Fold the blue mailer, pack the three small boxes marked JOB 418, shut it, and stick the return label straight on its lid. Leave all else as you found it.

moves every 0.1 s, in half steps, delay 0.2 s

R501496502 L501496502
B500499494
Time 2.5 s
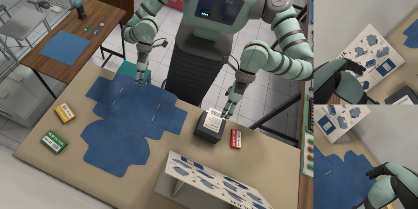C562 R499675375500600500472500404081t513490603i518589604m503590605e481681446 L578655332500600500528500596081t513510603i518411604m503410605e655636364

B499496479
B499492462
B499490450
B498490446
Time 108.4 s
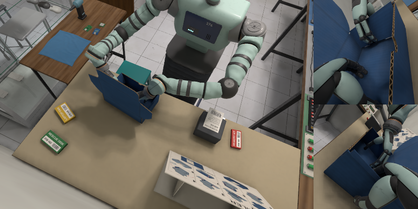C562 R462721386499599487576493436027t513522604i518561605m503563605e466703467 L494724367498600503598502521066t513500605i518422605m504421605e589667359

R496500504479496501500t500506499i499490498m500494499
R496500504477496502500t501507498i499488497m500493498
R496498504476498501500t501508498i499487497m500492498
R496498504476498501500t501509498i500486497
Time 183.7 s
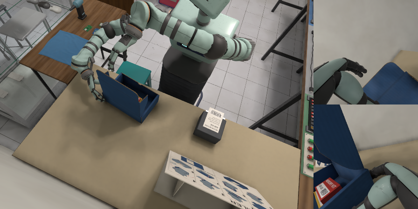C562 R454716377590540483482500402081t512489603i518589604m503589605e447704475 L475649369483595473551532580075t512505605i518417605m503417605e566630380

R504496501
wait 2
R503498500 L503500503
R503500500e507496493 Le499498501
Re512490489 L503498500e500488503
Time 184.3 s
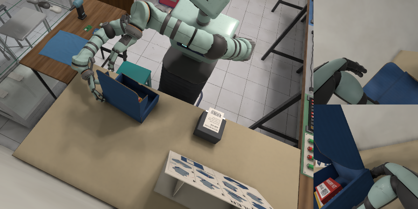C562 R454716377590540483482500402081t512489603i518589604m503589605e448704475 L475649369483595473551532580075t512505605i518417605m503417605e566630380

Re516484488 Le501484501
Re518482486 Le500484500
Re518478486 Le500482503
R501498501e518478486 Le500484503
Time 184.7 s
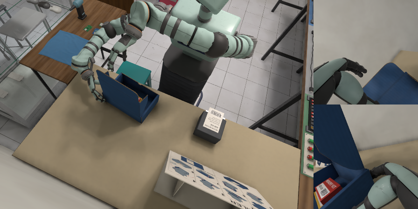C562 R454716377590540483482500402081t512489603i518589604m503589605e449702474 L475649369483595473551532580075t512505605i518417605m503417605e566627380

Re515482487 L503498500e500488503
R504496501e509486490 L504496501e500492503
Re504494493
hold
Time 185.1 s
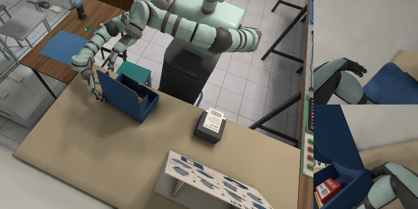C562 R454716377590540483482500402081t512489603i518589604m503589605e453697472 L475649369483595473551532580075t512505605i518417605m503417605e567622381

hold
hold
hold
hold
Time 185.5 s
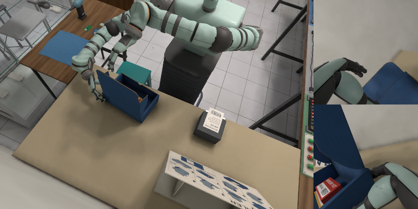C562 R455717377590540483482500402081t512489603i518589604m503589605e454696472 L475649369483595473551532580075t512505605i518417605m503417605e567622381

hold
Le493522493
Le491534489
R506496503 L487500475
